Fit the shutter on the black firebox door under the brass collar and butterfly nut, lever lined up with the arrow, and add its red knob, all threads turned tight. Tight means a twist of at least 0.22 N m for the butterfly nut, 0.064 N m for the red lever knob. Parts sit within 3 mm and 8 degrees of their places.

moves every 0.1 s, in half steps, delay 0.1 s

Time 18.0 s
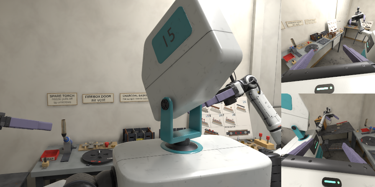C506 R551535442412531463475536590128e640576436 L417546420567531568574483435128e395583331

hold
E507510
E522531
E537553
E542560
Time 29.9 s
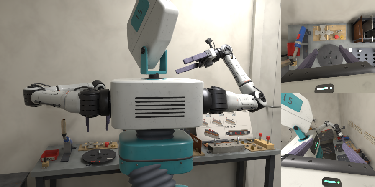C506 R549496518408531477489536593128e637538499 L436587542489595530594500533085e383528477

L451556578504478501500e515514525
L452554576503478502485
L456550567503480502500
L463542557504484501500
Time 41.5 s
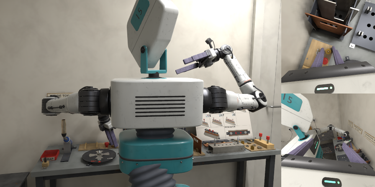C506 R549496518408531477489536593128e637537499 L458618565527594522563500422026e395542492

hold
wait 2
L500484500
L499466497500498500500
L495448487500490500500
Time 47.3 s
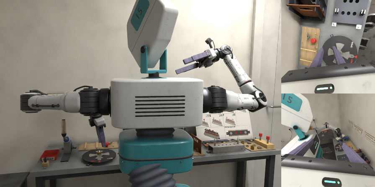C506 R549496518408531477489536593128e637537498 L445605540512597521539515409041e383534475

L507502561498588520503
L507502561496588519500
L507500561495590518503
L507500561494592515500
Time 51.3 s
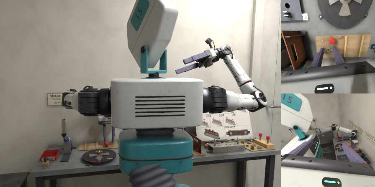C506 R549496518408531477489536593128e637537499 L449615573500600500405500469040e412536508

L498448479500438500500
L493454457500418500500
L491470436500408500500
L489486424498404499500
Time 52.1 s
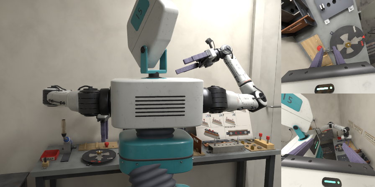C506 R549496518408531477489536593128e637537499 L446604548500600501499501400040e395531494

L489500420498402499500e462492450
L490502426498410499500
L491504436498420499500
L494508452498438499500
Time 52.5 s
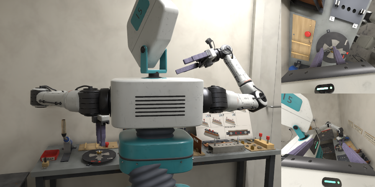C506 R549496518408531477489536593128e637537498 L443604531500600501564501423040e387530483

L497512469497458501500
L497512486497478501500
L499510497
L500506500
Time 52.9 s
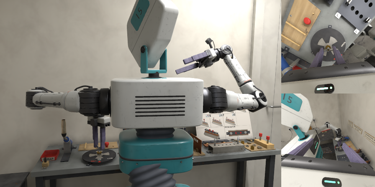C506 R549496518408531477489536593128e637537498 L443606525500600500582500443040e384531479

hold
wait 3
L500502500
hold
L500504500
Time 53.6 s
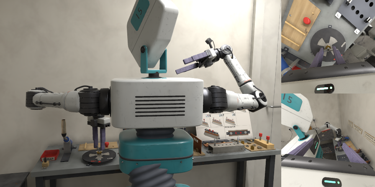C506 R549496518408531477489536593128e637537498 L443607525500600500582500443040e384532479

L500508500
L500510500
L500510500
L500508500
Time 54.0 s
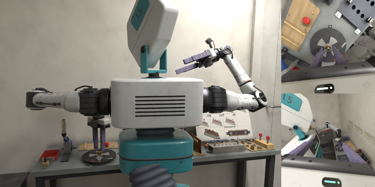C506 R549496518408531477489536593128e637537498 L443608525500600500582500443040e385532479

L500500500
L500500500500500500500
hold
hold
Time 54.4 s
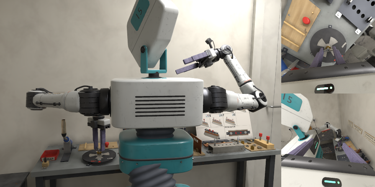C506 R549496518408531477489536593128e637537498 L443609526500600500582500443040e385532479

hold
hold
L500500500500508500500
L500500500500550500500
L501500498500594500500
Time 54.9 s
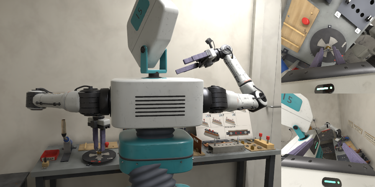C506 R549496518408531477489536593128e637537498 L443609526500600500577500437040e385532479

L501500498500612500500
L501500498500616500500
L500500500500618500500e497492498
L500500500500618500500
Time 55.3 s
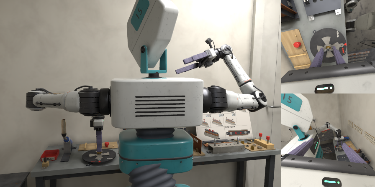C506 R549496518408531477489536593128e637537498 L443609525500600500503500400040e385533479

L500500500500618500500
L500500500500618500500
L500500500500616500500e498494499
L500500500500616500500
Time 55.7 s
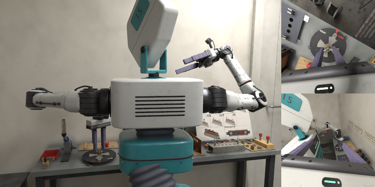C506 R549496518408531477489536593128e637537499 L443609525500600500424500435040e385532479

L500500500500618500500
L500500500500618500500
L500500500500618500500e498496499
L500500500500610500512
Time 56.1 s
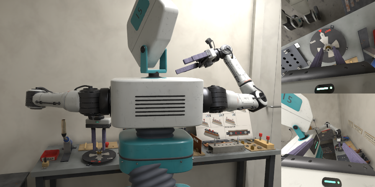C506 R549496518408531477489536593128e637537498 L442609525500600500402500519040e384531479

L500500500500568500500
L500500500500524500500
hold
hold
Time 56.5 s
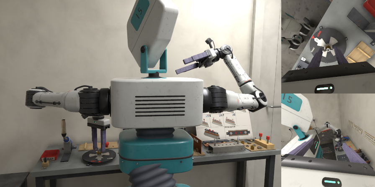C506 R549496518408531477489536593128e637537498 L442609525500600500418500557052e384531479

hold
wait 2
L507494522
L520490538
L547492520
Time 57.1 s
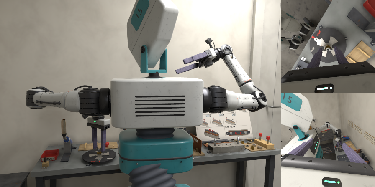C506 R549496517408531477489536593128e637537498 L443608527500600500418500557052e385531480

L566498489500498500500e527492543
L552500463500486500500e516492523
L526500448500476500500e498500496
L495500443500470500500
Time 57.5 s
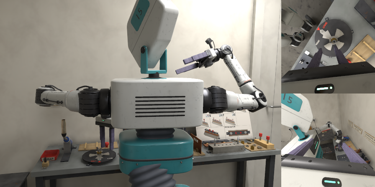C506 R550496518408531477489536593128e637537499 L454607526500600500415500553052e390530488

L472500449499470497500
L459502467498470499500
L457500499500468500500
L465500537499468502500
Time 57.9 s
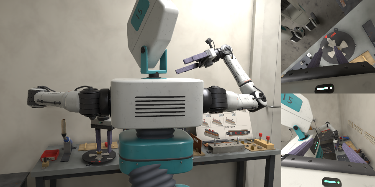C506 R549496517408531477489536593128e637537499 L450607516500600500406500533052e385530479

L480500564499470502500
L505500574500470500500
L526500569500470500500
L539502539500470500500
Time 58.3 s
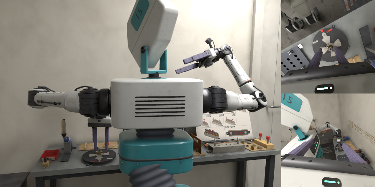C506 R549496518408531477489536593128e637537499 L446607527500600499400500509052e387531482

L544500506503470499500
L539500471503470499500
L526500448501470498500
L500500444500470500500e481492475
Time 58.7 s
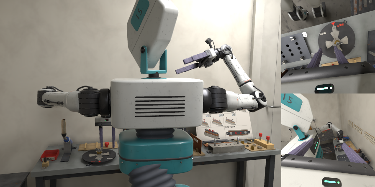C506 R549496518408531477489536593128e637537499 L454608530500600500401500486052e391531490

L478500454498470499500e474492463
L457500488498470499500
L446502519498468499500
L453502548499468502500
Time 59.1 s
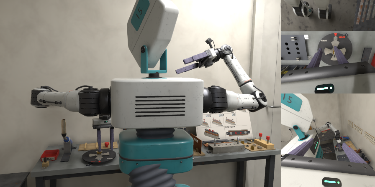C506 R550496518408531477489536593128e637537498 L451608522501600500407501464052e387531483

L466502567499470502500
L491500566500470500500
L518500549500470500500
L540500520502470501500
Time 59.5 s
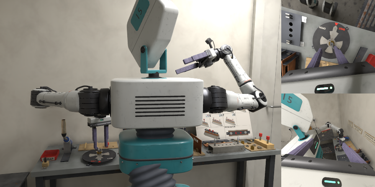C506 R549496518408531477489536593128e637537498 L444608534501600499418500442052e388531484

L550498491502470501500
L545500463503470499500
L530500450501470498500
L495500455500470500500
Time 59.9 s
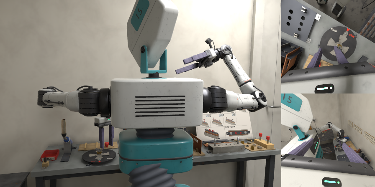C506 R549496518408531477489536593128e637537499 L453608533500600500434500425052e392532490

L464500471498470499500
L440502495498470499500
L429502519500470500500e479494464
L438502540499468502500e490494483
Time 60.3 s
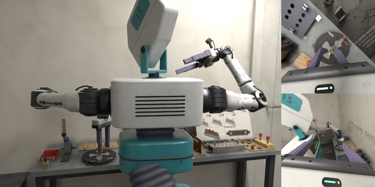C506 R549496518408531477489536593128e637537498 L447608527501600501453501412052e386532482

L460500551499470502500e506496512
L500500546500470500500
L531498536502470501500
L551498513502470501500
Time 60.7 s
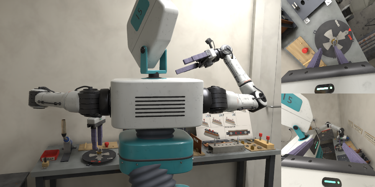C506 R549496518408531477489536593128e637538499 L439608536501600499475500403052e387531483

L558500489502470501500
L543500469501470498500
L511500456500470500500
L473502457500470500500
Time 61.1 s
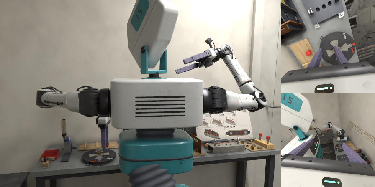C506 R550496518408531477489536593128e637537499 L449608535500600500498500400052e391532488

L446502463498470499500
L429502483498468499500
L432502497500472500500
L488506492500484500500
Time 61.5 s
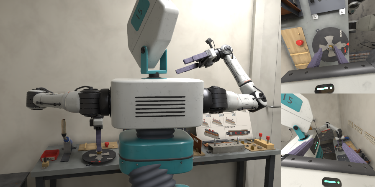C506 R550496518408531477489536593128e637537499 L439608528500600500522500402052e384532478

L546510478
L546508483499500502500e512498525
L516502494
hold
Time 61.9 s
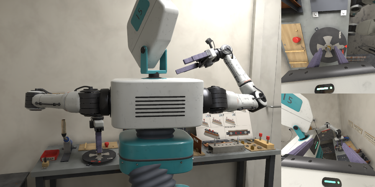C506 R550496518408531477489536593128e637537499 L442610525500600500529500404052e384532478

hold
L500500500500500500460
L500500500500500500460
L500500500500500500460
hold
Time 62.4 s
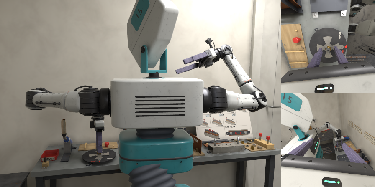C506 R549496518408531477489536593128e637537498 L442610525500600500529500404052e384532478

L500500500500500500460
L500500500500500500479
hold
hold
hold
